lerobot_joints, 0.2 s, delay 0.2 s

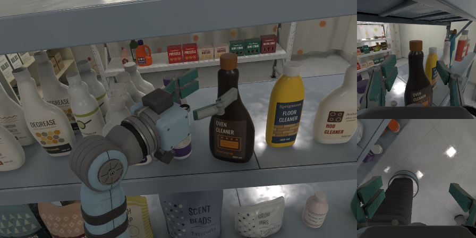R joints 70 0 45 0 -115 0, 553 -212 -14, 0 0 -100, 0 -100 0, 120. L joints 32 -8 133 -4 -74 -7, 536 187 212, 100 -1 2, -1 -100 -2, 78. Torso joints 488. Camera 230 -73 438, 53 62 -58, 70 -70 -11
{"right_j1.pos": 69.8, "right_j2.pos": 0.0, "right_j3.pos": 45.1, "right_j4.pos": 0.1, "right_j5.pos": -115.0, "right_j6.pos": 0.0, "right_grip.pos": 100, "left_j1.pos": 31.8, "left_j2.pos": -8.4, "left_j3.pos": 133.4, "left_j4.pos": -3.7, "left_j5.pos": -73.7, "left_j6.pos": -7.2, "left_grip.pos": 65, "t1.pos": 488.3}

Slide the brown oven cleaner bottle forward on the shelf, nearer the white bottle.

{"right_j1.pos": 69.8, "right_j2.pos": 0.0, "right_j3.pos": 44.9, "right_j4.pos": 0.0, "right_j5.pos": -114.8, "right_j6.pos": 0.0, "right_grip.pos": 100, "left_j1.pos": 28.8, "left_j2.pos": -9.7, "left_j3.pos": 141.9, "left_j4.pos": -3.4, "left_j5.pos": -79.1, "left_j6.pos": -9.0, "left_grip.pos": 65, "t1.pos": 488.3}
